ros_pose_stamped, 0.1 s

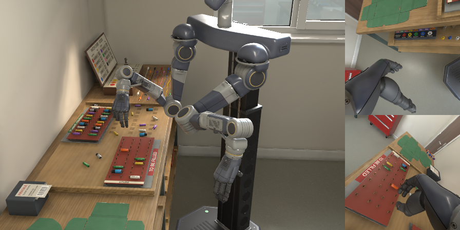R 406 -247 144, -1 0 -100, 66 75 -1, 19, tips 15 30 124, 24 64 125, 7 63 126, -10 40 66, -22 39 60. L 344 382 132, -43 0 -90, -90 0 43, 96, tips 15 12 123, 21 -106 124, 4 -106 125, -13 -107 122, -28 -104 102. Base. Camera 1162 1147 965, -53 -72 -44, -80 60 -1
right_pose: {position: {x: 0.4061, y: -0.2469, z: 0.1442}, orientation: {x: -0.353, y: -0.936, z: 0.003, w: 0.003}}
right_gripper: {position: 0.0185}
right_thumb: {thumb_x: 0.0149, thumb_y: 0.0300, thumb_z: 0.1242}
right_index: {index_x: 0.0240, index_y: 0.0637, index_z: 0.1252}
right_middle: {middle_x: 0.0069, middle_y: 0.0634, middle_z: 0.1257}
right_ring: {ring_x: -0.0101, ring_y: 0.0403, ring_z: 0.0663}
right_little: {little_x: -0.0217, little_y: 0.0387, little_z: 0.0599}
left_pose: {position: {x: 0.3441, y: 0.3825, z: 0.1323}, orientation: {x: 0.690, y: -0.690, z: -0.153, w: 0.155}}
left_gripper: {position: 0.0960}
left_thumb: {thumb_x: 0.0150, thumb_y: 0.0120, thumb_z: 0.1231}
left_index: {index_x: 0.0211, index_y: -0.1057, index_z: 0.1242}
left_middle: {middle_x: 0.0040, middle_y: -0.1062, middle_z: 0.1253}
left_ring: {ring_x: -0.0126, ring_y: -0.1069, ring_z: 0.1215}
left_little: {little_x: -0.0281, little_y: -0.1044, little_z: 0.1022}
base: {forward: 0.0000, left: 0.0000, turn_left: 0.000}

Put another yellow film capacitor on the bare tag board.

right_pose: {position: {x: 0.4028, y: -0.2504, z: 0.1446}, orientation: {x: -0.354, y: -0.935, z: 0.001, w: 0.002}}
right_thumb: {thumb_x: 0.0145, thumb_y: 0.0300, thumb_z: 0.1244}
right_ring: {ring_x: -0.0102, ring_y: 0.0399, ring_z: 0.0655}
right_little: {little_x: -0.0215, little_y: 0.0387, little_z: 0.0600}
left_pose: {position: {x: 0.3409, y: 0.3791, z: 0.1347}, orientation: {x: 0.691, y: -0.690, z: -0.154, w: 0.152}}
base: {forward: -0.0379, left: -0.0365, turn_left: -0.059}
